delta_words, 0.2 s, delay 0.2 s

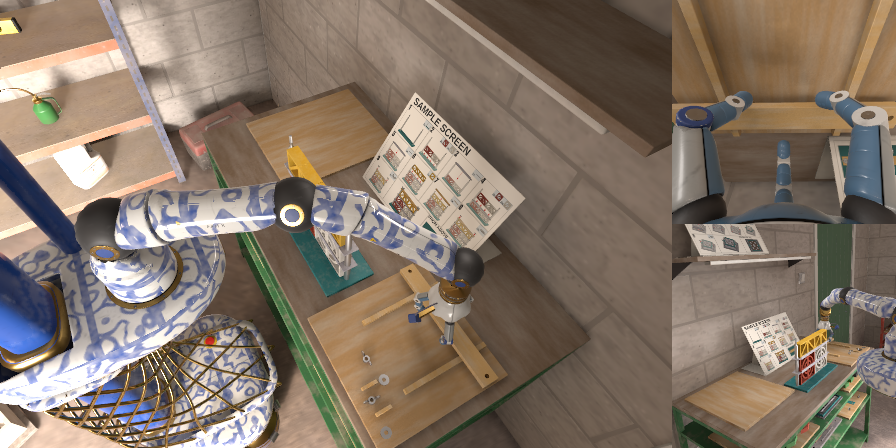R 249 928 395, 5 100 3, 4 -3 100, 79, tips 0 -48 147, 41 24 147, -41 24 147. Base. Camera 992, 0 81 58, 100 0 0

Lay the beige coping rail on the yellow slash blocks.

R right 10 down 22 away 4 tipaway 1 ccw 2 tipleft 1 open 1t500500500i500500500m500500500
